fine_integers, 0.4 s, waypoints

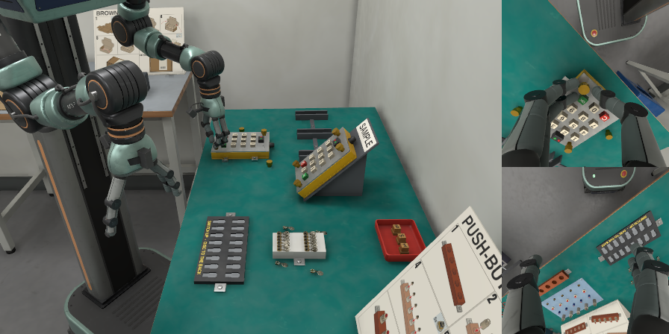R 476 -204 202, 0 0 -100, 0 100 0, 126, tips 0 -75 146, 12 74 147, -12 74 147. L 235 252 57, 0 0 -100, -97 25 -1, 18, tips 0 18 145, 12 -17 147, -12 -17 146. Base. Camera 1031 -570 679, -53 66 -54, 79 61 -4
47645,-20399,20220,-2,-31395,2,12610,0,-7491,14558,1152,7365,14673,-1151,7365,14673,23507,25162,5718,-19285,24775,-84,1832,0,1813,14531,1151,-1722,14660,-1152,-1734,14636,0,0,0

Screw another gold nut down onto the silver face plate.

47648,-20374,20223,-2,-31402,22,12610,0,-7487,14560,1152,7360,14675,-1151,7360,14675,23587,24921,5664,-28224,13765,-30,1804,0,1779,14527,1152,-1734,14655,-1151,-1747,14631,17,3,4
